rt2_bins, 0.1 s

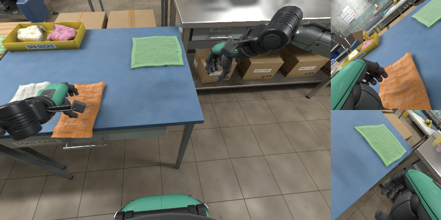R 512 -207 921, -1 0 -100, 94 35 -1, 32, tips 15 23 124, 21 70 126, 4 70 125, -12 71 122, -27 72 109. L 471 274 852, 29 4 -96, -95 -14 -29, 65, tips 15 -8 125, 21 -89 126, 4 -88 125, -13 -88 121, -27 -87 110. Base. Head -5 47. Camera 140 -6 1266, 57 -5 -82, -8 -100 1

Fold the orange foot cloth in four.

0 128 128 128 128 128 128 169 128 128 128 128 128 128 128 128 128 128 128 128 128 128 128 123 128 129 129 117 124 88 128 135 128 128 127 128 128 128 128 128 128 128 128 128 128 128 128 128 128 128
